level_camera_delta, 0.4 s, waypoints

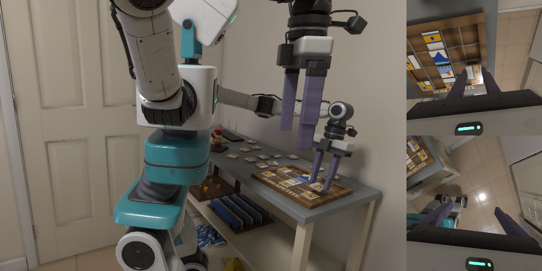R 178 114 474, 0 100 0, -9 0 -100, 128. L 426 380 828, -16 98 -8, 51 1 -86, 44. Base. Camera 433, 1 26 97, 100 -4 0

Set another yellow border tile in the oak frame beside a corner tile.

R500500500500500500500 L503504498500500499494 B500500500
